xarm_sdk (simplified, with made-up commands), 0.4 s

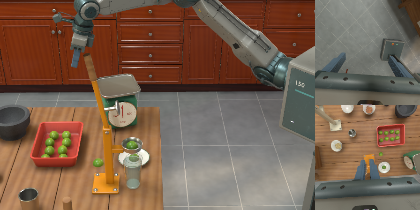R 599 -699 555, 18 -18 -97, -71 -71 0, 10. L 440 619 675, 0 0 -100, 0 -100 0, 110. Camera 1528 586 1380, -61 -58 -54, -69 72 0
right.set_servo_cartesian([598.7, -699.2, 554.6, -180.0, -15.0, -45.1])
right.set_gripper_position(76)
left.set_servo_cartesian([439.6, 618.7, 675.2, -180.0, 0.1, 0.0])
left.set_gripper_position(850)

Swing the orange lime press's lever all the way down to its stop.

right.set_servo_cartesian([569.4, -666.0, 562.6, -181.1, -14.0, -44.8])
right.set_gripper_position(77)
left.set_servo_cartesian([439.9, 618.8, 675.1, -180.0, 0.0, 0.0])
